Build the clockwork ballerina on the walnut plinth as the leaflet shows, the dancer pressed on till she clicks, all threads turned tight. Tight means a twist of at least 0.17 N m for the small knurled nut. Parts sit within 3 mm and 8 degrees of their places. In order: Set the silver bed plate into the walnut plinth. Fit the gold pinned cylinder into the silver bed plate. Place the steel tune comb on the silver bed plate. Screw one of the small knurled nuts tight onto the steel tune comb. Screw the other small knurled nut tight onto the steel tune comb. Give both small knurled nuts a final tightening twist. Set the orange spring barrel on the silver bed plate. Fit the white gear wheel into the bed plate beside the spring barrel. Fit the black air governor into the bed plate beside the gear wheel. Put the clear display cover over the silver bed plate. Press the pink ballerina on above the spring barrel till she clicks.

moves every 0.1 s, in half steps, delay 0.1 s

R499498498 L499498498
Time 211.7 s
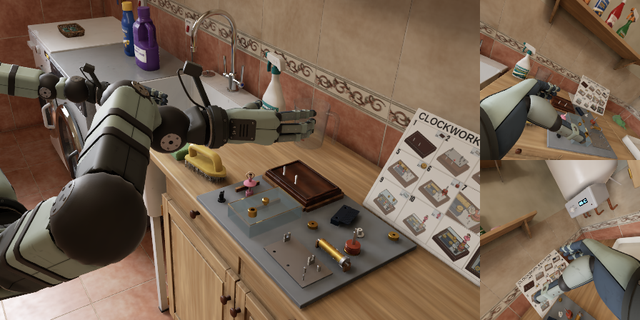C530 R520578427557514581582494443081t513490603i518589604m503590605r489590602e467570343 L446622529575516435435499424081t513510603i518411604m503411605r489410602e326601527

B503502504
B512506515
R498500501 L498500501 B523513531
B533520545
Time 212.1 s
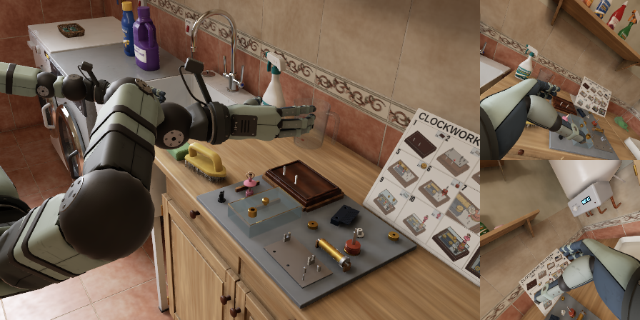C530 R521577432554513583584495446081t513490603i518589604m503590605r489590602e469570347 L443621533577516438437499422081t513510603i518411604m503411605r489410602e325601528

B542526556
B548529564
B550531568
B549531569
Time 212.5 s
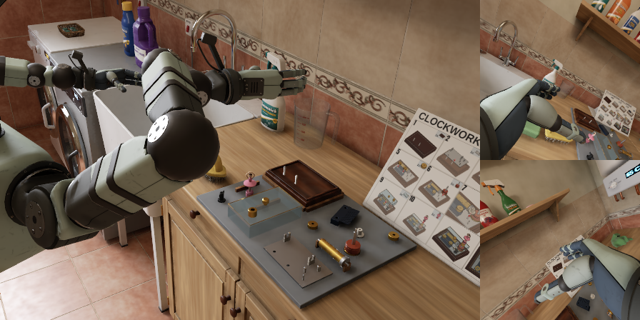C530 R521578480539514591592494461081t513490603i518589604m503590605r489590602e483570381 L428622566586516452451499413081t513510603i518411604m503411605r489410602e312601537

B546529564
B541525556
B534521545
B524514533
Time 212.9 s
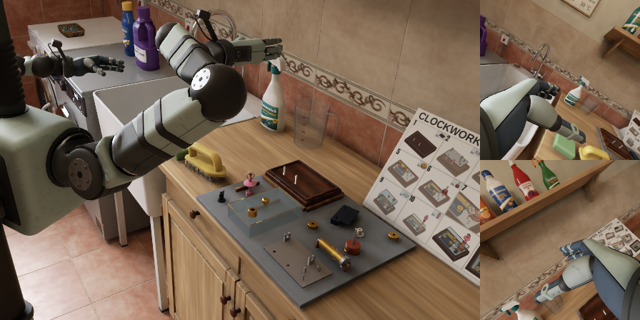C530 R512578527522514596597494478081t513490603i518589604m503590605r489590602e493570424 L405622595593515468468499405081t513510603i518411604m503411605r489410602e296601546

B512507517
hold
hold
hold
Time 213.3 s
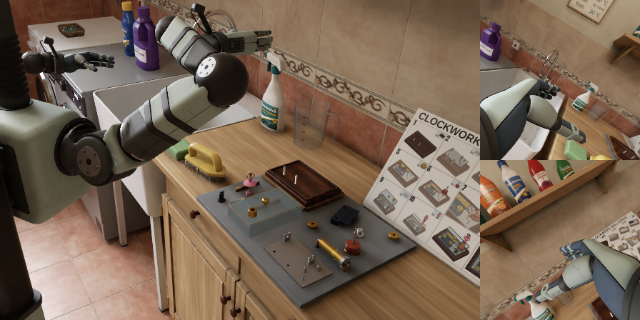C530 R509578538518514597598494482081t513490603i518589604m503590605r489590602e495570439 L398622600595515472472499404081t513510603i518411604m503411605r489410602e289601548

hold
hold
hold
hold
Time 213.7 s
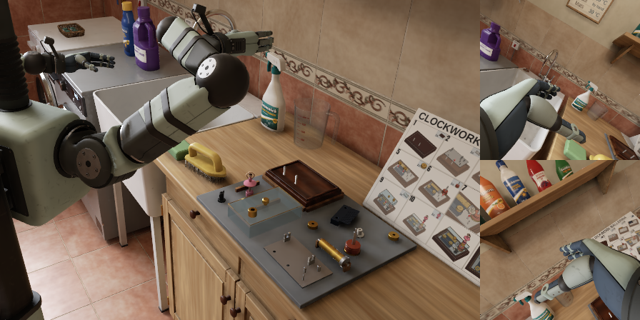C530 R509578538518514597598494483081t513490603i518589604m503590605r489590602e495570439 L399622601595516472472499404081t513510603i518411604m503411605r489410602e290601548

hold
hold
hold
Rm500498500
